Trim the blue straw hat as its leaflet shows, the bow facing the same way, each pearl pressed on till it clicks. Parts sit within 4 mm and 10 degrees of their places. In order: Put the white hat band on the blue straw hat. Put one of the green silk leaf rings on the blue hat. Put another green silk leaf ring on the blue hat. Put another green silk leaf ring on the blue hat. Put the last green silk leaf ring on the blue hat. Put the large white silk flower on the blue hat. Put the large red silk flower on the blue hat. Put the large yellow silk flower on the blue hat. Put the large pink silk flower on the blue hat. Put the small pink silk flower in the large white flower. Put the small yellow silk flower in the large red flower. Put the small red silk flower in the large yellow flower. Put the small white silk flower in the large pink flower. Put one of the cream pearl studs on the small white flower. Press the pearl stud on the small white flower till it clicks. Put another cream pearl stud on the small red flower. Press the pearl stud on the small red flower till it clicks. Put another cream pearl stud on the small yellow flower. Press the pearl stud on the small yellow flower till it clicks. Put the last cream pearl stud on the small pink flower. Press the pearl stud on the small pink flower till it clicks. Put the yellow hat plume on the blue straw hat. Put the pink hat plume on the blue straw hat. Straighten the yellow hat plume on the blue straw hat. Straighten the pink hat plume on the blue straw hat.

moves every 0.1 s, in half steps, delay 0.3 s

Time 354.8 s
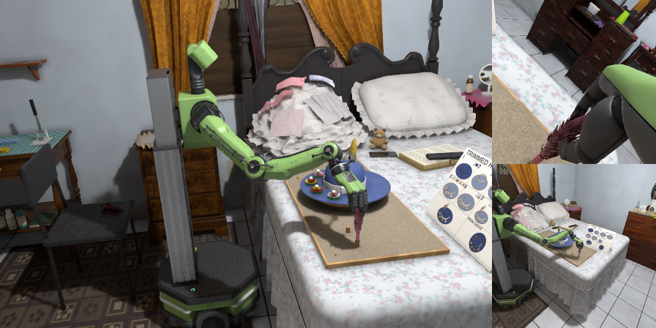C522 R582681581507598484540483410014t515526624i515567625m507544574r490540566e500659633

Rt501506498i501493497m500500497r500500497
hold
Rt501508498i502491498m500500497r500500497
Ri501492498m500500497r500500497
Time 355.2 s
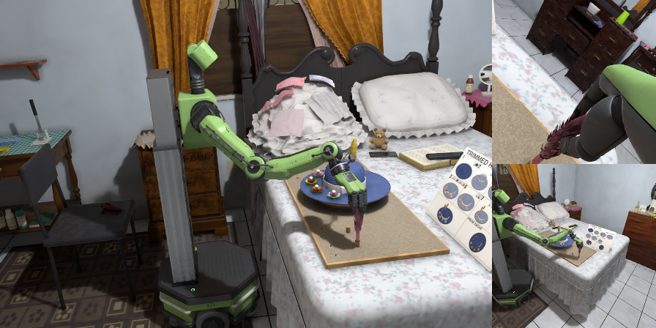C522 R582681581507598484540483410010t515529624i515564626m507544574r490540566e500659633

Rm500500497
Rm500500497r500500497
hold
R500492502t500508498m500500497r500501497
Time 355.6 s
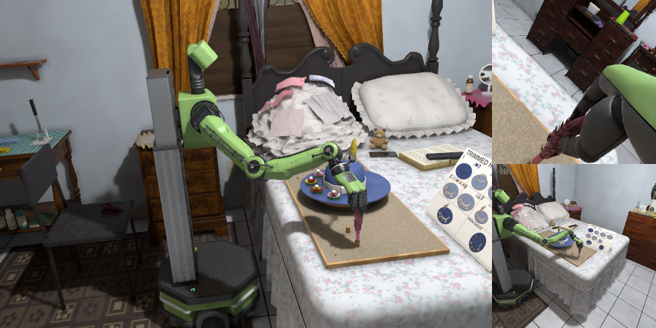C522 R582681581507598484540483410008t515530624i516561625m507544570r490541562e500659633

R500472500
R501444502
R501420504500498500500m500500497r500501498
R505404514500492500500
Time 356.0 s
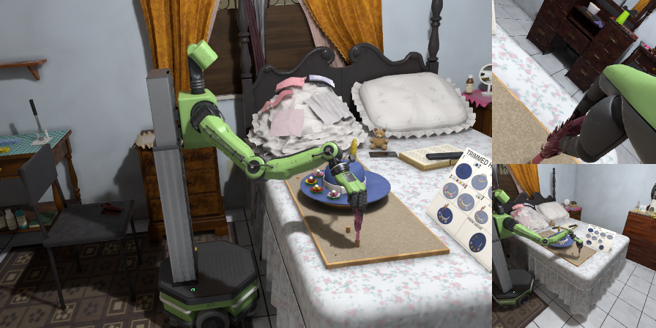C522 R582681581507598484540483410007t515531624i516561625m507544567r490541559e500659633

R512400527500486500500
R519410543500482500500
R527422560500476500500
R532436573500474500500
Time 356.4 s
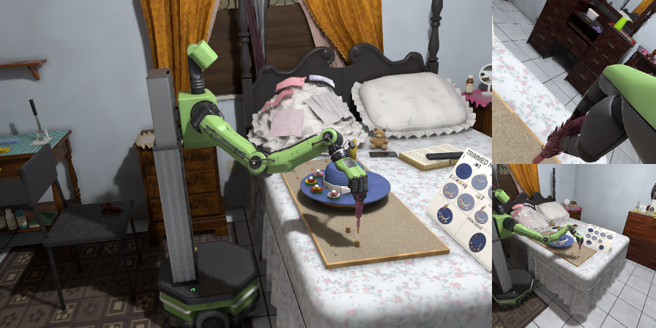C522 R583666582508598484543483411006t515531624i516560625m507544563r490542557e503653632

R538450585500472500500
R540464592500470500500
R544476594500470500500
R543484596500470500500
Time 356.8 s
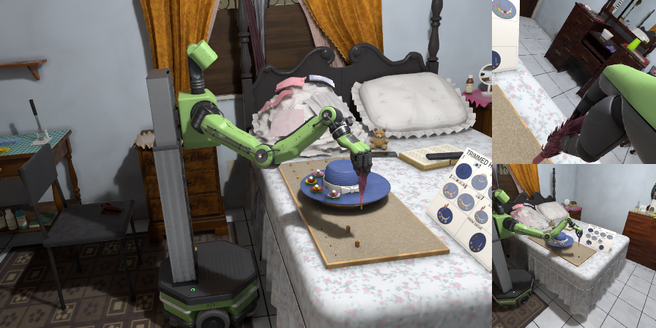C522 R588649594510598486556483419005t515532624i516560625m507544563r490542556e510647636

R543488598500472500500
R538490601500472500500
R534492602500474500500
R527492605500474500500t502507499m499501500r499501499
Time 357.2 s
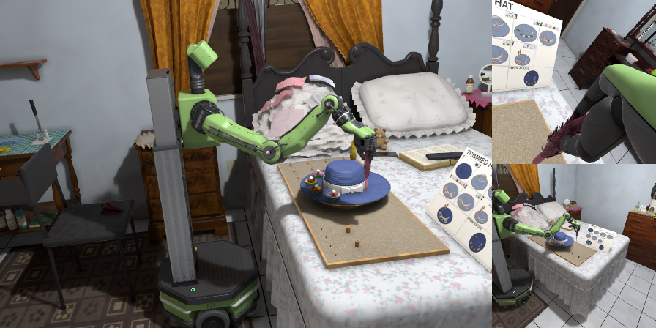C522 R597643613513598488572482432005t515532624i516560625m507544563r490542556e517647645

R518490607500474500500
R512490608500474500500
R504490608502476500500
R495490608502476500500
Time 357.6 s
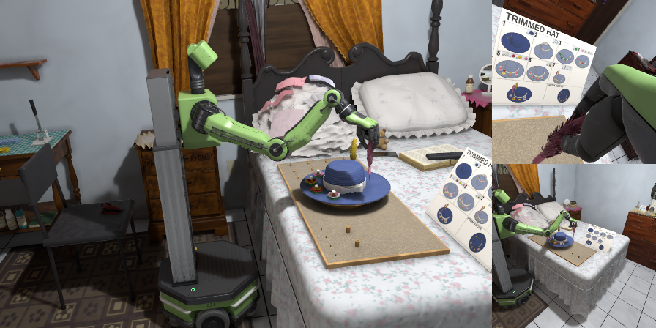C522 R604641633515598491583482448005t515532624i516560624m507544563r490543556e522647656

R489490608500476500500
R481492607500474500500
R475492607500476500500
R469494604502476500500
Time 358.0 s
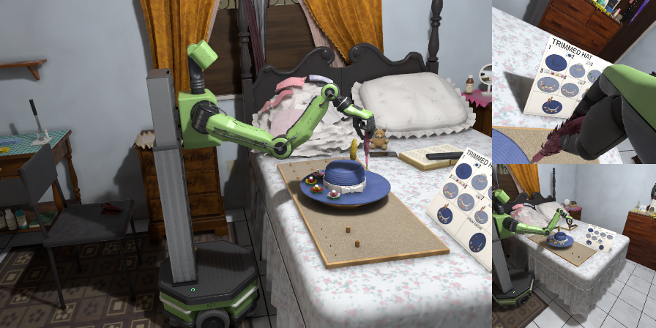C522 R605638655516598494591483463005t516532624i516560625m506545563r489543555e525649666

R466496603501474502500
R462500602500472502500
R462510602500472500500t500507498i501493499
R463524598500472500500
